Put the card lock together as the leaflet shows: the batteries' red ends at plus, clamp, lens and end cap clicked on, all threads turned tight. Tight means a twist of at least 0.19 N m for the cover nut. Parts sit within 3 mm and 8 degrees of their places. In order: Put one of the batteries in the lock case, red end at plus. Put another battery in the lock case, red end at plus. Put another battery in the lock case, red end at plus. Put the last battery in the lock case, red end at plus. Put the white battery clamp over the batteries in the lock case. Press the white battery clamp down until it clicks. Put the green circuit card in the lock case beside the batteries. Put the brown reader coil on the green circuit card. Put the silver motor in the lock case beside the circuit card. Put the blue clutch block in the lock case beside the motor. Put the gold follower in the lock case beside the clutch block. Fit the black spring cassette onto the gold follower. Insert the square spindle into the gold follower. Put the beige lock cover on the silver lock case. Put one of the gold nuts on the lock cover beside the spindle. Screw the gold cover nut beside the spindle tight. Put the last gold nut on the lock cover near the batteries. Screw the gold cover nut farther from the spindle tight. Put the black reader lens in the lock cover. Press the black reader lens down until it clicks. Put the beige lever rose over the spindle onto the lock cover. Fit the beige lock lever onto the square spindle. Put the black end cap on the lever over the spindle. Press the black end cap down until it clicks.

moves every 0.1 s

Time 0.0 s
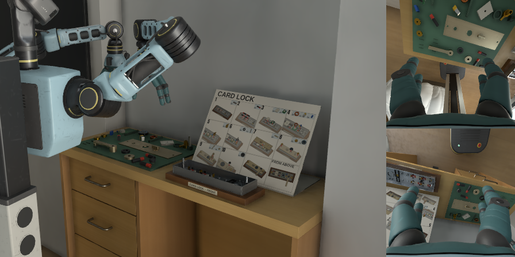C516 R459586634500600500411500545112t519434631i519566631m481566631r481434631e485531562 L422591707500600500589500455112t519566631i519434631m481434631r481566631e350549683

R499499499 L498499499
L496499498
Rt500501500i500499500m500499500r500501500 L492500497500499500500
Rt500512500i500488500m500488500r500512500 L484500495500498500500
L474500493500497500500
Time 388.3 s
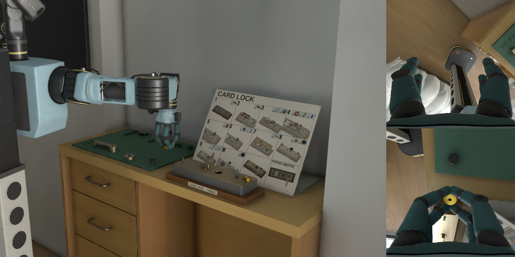C516 R475631651495600496558506582000t519494630i519505630m481504629r481493630e466569577 L316591728500600500600500492112t519566631i519434631m481434631r481566631e248566710

R541497453e481495476
R530498465
R520499477499499500500
R510501487
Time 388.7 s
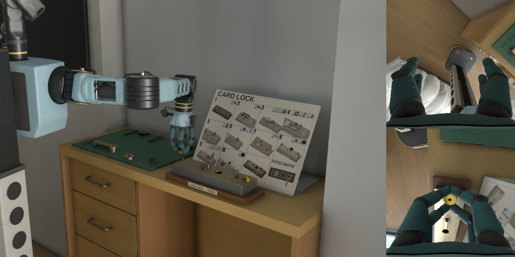C516 R486631638494600495556507582000t519494630i519505630m481504629r481493630e460568570 L316591728500600500600500492112t519566631i519434631m481434631r481566631e248566710

R504503494t500505498i500490495m500492496r500508496
R501504498
R500503499
hold
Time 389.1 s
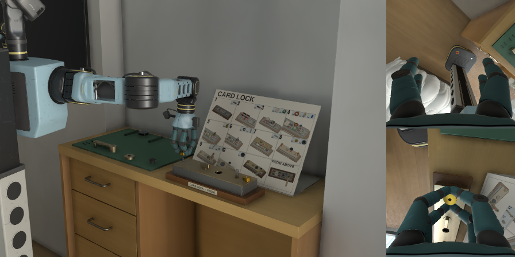C516 R488632637494600495556508583000t519494630i519505630m481504629r481492630e460567570 L316591728500600500600500492112t519566631i519434631m481434631r481566631e248566710

R499501499
hold
hold
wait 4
R498499500
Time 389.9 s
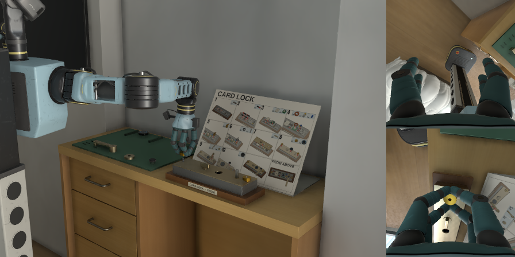C516 R488632637494600495556508583000t519494630i519505630m481504629r481492630e460567570 L316591728500600500600500492112t519566631i519434631m481434631r481566631e248566710

hold
hold
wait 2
R499501498500500501500
R500503497
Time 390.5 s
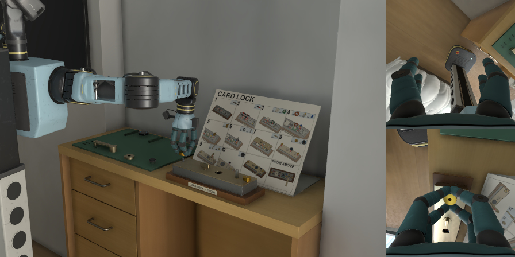C516 R487632637494600495556508583000t519494630i519505630m481504629r481492630e460567570 L316591728500600500600500492112t519566631i519434631m481434631r481566631e248566710

R500504497
R500504497
R499503498
R499503499
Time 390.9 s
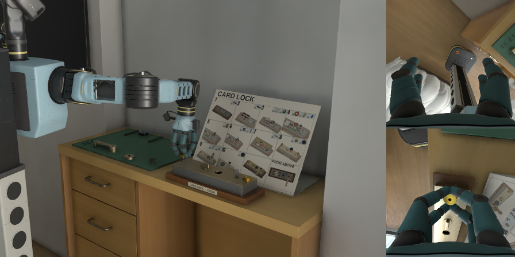C516 R487634636493600494556508583000t519494630i519505630m481504629r481492630e460567570 L316591728500600500600500492112t519566631i519434631m481434631r481566631e248566710

R499502500
R500502500
R499501500
hold
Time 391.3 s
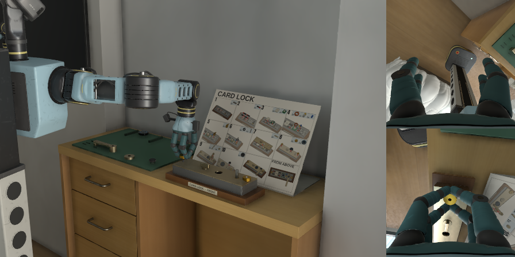C516 R488635636493600494556508583000t519494630i519505630m481504629r481492630e460567570 L316591728500600500600500492112t519566631i519434631m481434631r481566631e248566710

R498500499
hold
R499500498
R500500498
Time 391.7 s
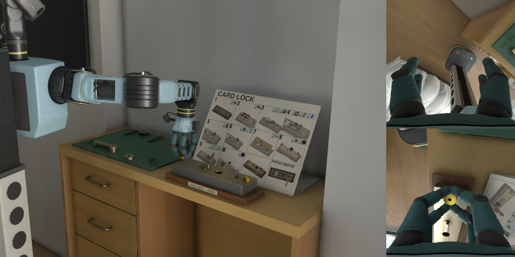C516 R487635636493600495556508583000t519494630i519505630m481504629r481492630e460567570 L316591728500600500600500492112t519566631i519434631m481434631r481566631e248566710

hold
R501500500
R500500501
hold
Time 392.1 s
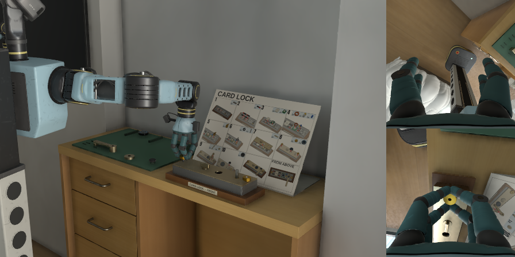C516 R488635636493600494556508583000t519494630i519505630m481504629r481492630e460567570 L316591728500600500600500492112t519566631i519434631m481434631r481566631e248566710

R499501500
R498501499
hold
hold
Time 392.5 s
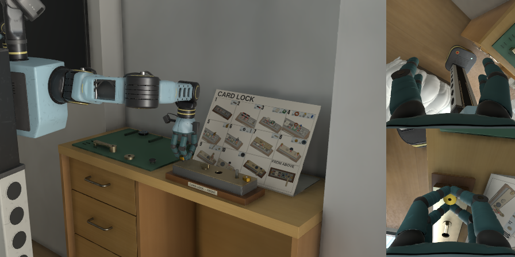C516 R487636636493600494556508583000t519494630i519505630m481504629r481492630e460567570 L316591728500600500600500492112t519566631i519434631m481434631r481566631e248566710

R499500499
hold
hold
R499501499503500496500t500510495i500483491m500485492r500516492
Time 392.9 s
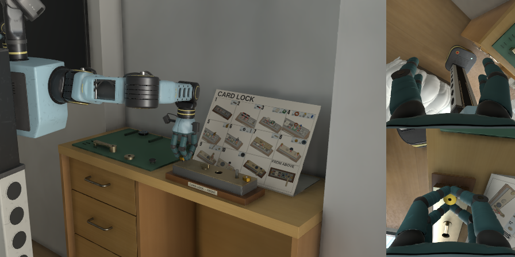C516 R487636636493600494556508583000t519494630i519505630m481504629r481492630e460567570 L316591728500600500600500492112t519566631i519434631m481434631r481566631e248566710

R498502498506500493500t500516491i500475484m500477485r500524486
R498503498506500493500t500517490i500474483m500476484r500525485
R498502498503504496500i500474483
R499501498501525498500t499516491i500474483m500477484r500525484
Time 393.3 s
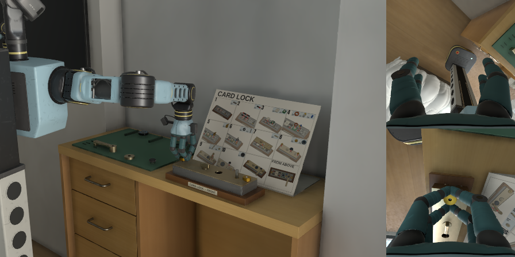C516 R487637636500600500557500582000t519496629i519504629m481502628r481495629e458566567 L316591728500600500600500492112t519566631i519434631m481434631r481566631e248566710

R499501499500549500500t499518489i500471479m500473481r500528481e499502498
R498500499500568500500t499520487i500468475m500470477r500531477
R498500499500576500500t500521486i500467473m500468475r500533475
R499500499500578500500m500468474
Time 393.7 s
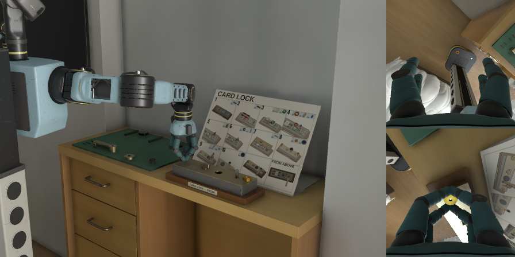C516 R487637636500600500594500533000t519497628i519503630m481503629r481494630e457566567 L316591728500600500600500492112t519566631i519434631m481434631r481566631e248566710

R499500499500579500500r500533474e500500500
R499500499500579500500
R499500499500579499500i500466472
R499500499500579499500e500502500
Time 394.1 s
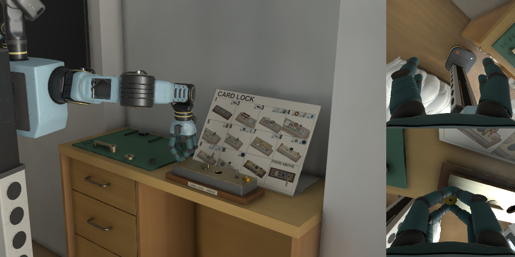C516 R487637636500600500585500447000t519499627i519504630m481503629r481493630e458566567 L316591728500600500600500492112t519566631i519434631m481434631r481566631e248566710

R499500499500579499500t499519488
R499499499501579500500
R499499499501579500500
R499499499500579500500i500464471e499501498
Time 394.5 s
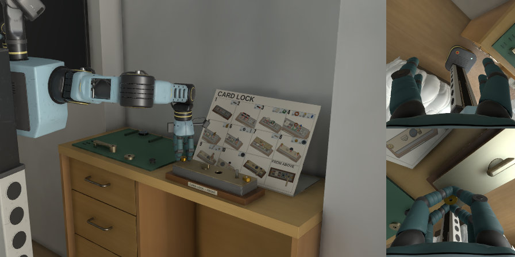C516 R487637636500600500513500401000t519499627i519506631m481503629r481493630e457566567 L316591728500600500600500492112t519566631i519434631m481434631r481566631e248566710

R499499499500579500500
R499499499500579500500i500463470
R499499499500580500500e500501500
R499499499500579500500
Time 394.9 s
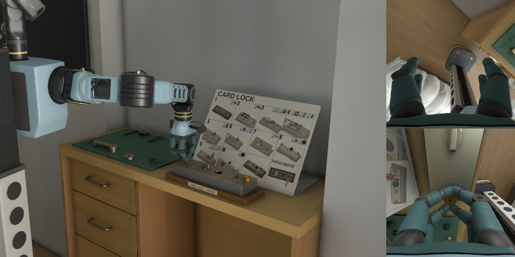C516 R487637636500600500431500428000t519498627i519506632m481503629r481493630e457566567 L316591728500600500600500492112t519566631i519434631m481434631r481566631e248566710

R499500500500579500500
R499500500500579500500e501501501
R499499500500579500500
R499499499500579500500
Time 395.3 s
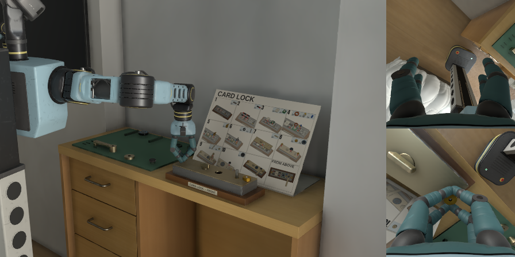C516 R487637636500600500400500509000t519498627i519506632m481503629r481493630e457566567 L316591728500600500600500492112t519566631i519434631m481434631r481566631e248566710

R499499499500579500500e500501500
R499499499500579500500
R499500499500580500500i500463470r500533474
R499500499500580500500t499512493i500471479m500476483r500526482e501501501
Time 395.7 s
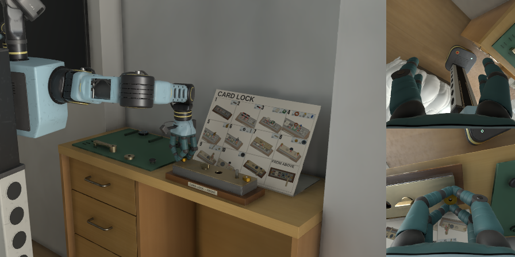C516 R487637636500600500444500583000t519499627i519506632m481503629r481493630e457566567 L316591728500600500600500492112t519566631i519434631m481434631r481566631e248566710

R499499499500576500500t499500500i500489493m500494496r500509495
R499498499501554500500t500490504i500504499m500508502r500496501
R499498499501530500500t500490504i500506500m500509502r500494501
Ri500505500
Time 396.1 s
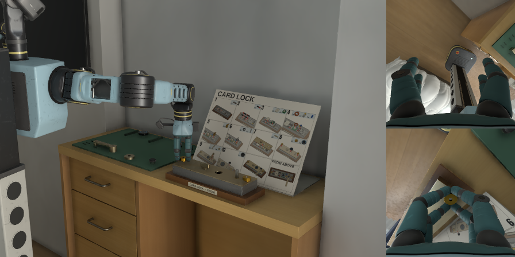C516 R487637636500600500509500600002t519491630i519509631m481508630r481491630e457566567 L316591728500600500600500492112t519566631i519434631m481434631r481566631e248566710

Rm500505501
R499499500500501500500
Rm500501500
hold
hold
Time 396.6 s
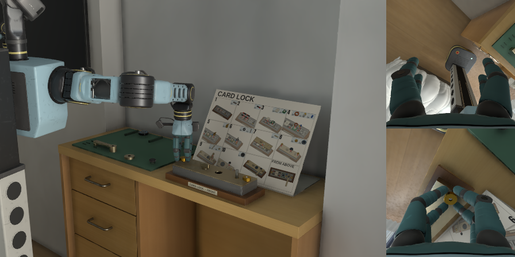C516 R487637636500600500512500599009t519488631i519512631m481513631r481487631e457566567 L316591728500600500600500492112t519566631i519434631m481434631r481566631e248566710

R500499499500475500500
R500499500500450500500e501502501
R499499500500430500500
R499499500500424500500
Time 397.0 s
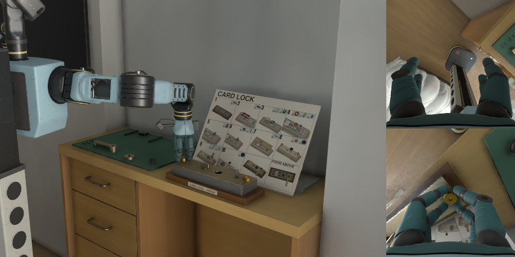C516 R487637636500600500471500596009t519488631i519512631m481513631r481487631e457566567 L316591728500600500600500492112t519566631i519434631m481434631r481566631e248566710

R499499499500422500500
R499499499500421500500e500501500
R499499499500421500500
R499500499500421499500
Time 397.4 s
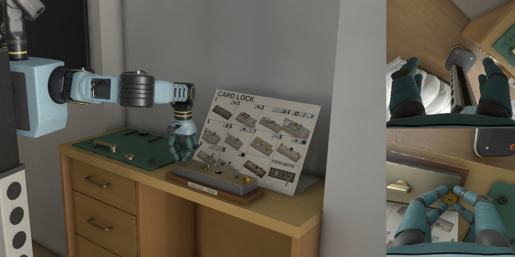C516 R487636636500600500407500538009t519488631i519512631m481513631r481487631e457566567 L316591728500600500600500492112t519566631i519434631m481434631r481566631e248566710

R500500499500421499500e500502500
R500500500500421499500
R499499500500421500500
R499499499500421500500
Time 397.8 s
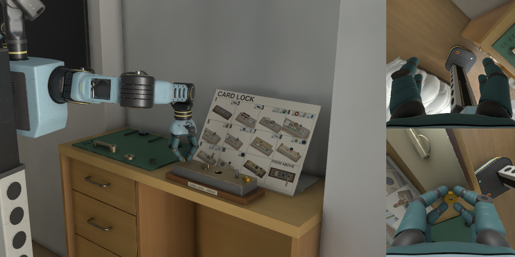C516 R487637636500600500412500452009t519488631i519512631m481513631r481487631e457566567 L316591728500600500600500492112t519566631i519434631m481434631r481566631e248566710

R499499499500421500500e500502500
R499499499500421500500
R499500499500421500500
R499500499500420500500
